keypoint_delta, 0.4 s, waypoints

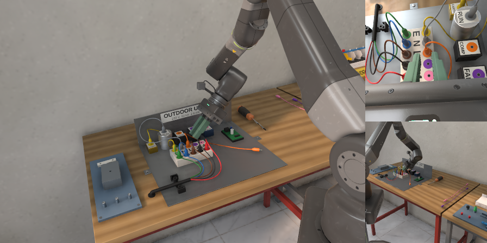R -3 479 831, -65 70 -29, -36 6 93, 19. Base. Camera 1333, -4 46 89, 100 10 0

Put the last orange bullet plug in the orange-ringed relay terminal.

R525433510585520462595548458 B500500500
